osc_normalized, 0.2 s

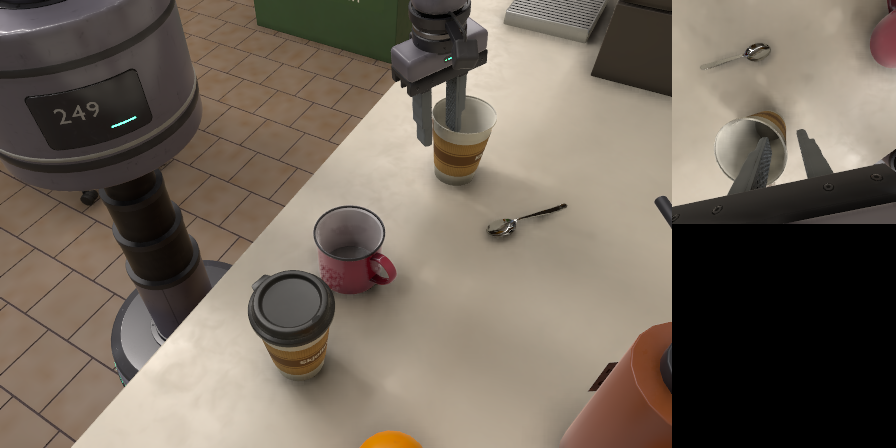R 380 425 101, 0 13 -99, 0 -99 -13, 36. Camera 864 41 582, -61 27 -75, 44 90 -3

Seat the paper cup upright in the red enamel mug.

[0.000, 0.000, 0.000, 0.006, 0.001, 0.000, 1.00]
